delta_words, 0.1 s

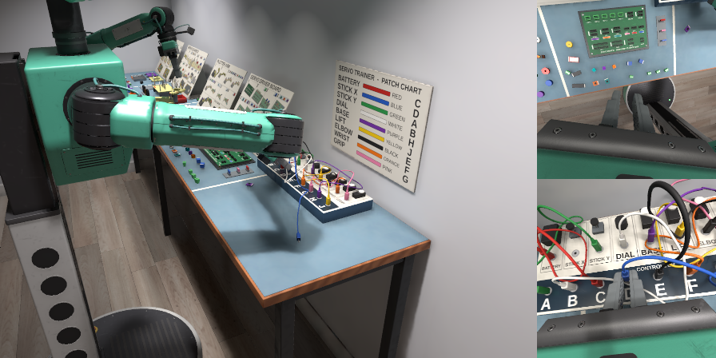R 63 594 1309, 62 71 33, 46 1 -89, 10. L -345 325 1557, 21 97 -13, 12 -16 -98, 19. Base. Camera 669, 0 44 90, 100 0 0

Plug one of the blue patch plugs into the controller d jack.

R left 1 down 11 near 1 tipaway 0 close 10 L right 0 B500500500
